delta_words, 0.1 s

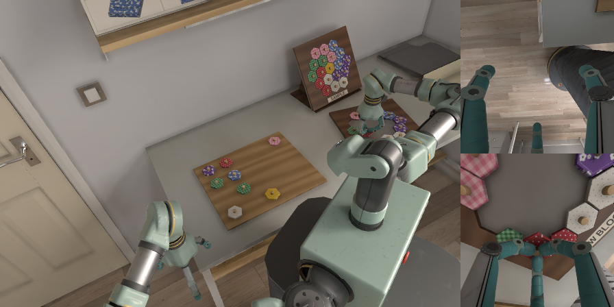R 432 940 1010, 0 100 0, 18 0 -98, 8, tips 0 -12 132, 10 6 132, -10 6 132. L -228 822 411, 0 100 0, 62 0 79, 142, tips 0 82 147, 71 -41 147, -71 -41 147. Base. Camera 1781, -10 70 71, 99 14 0

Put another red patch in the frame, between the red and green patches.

R right 2 down 2 away 1 tipaway 0 close 8t500505497i494496496m507495495 L right 0 B500500500
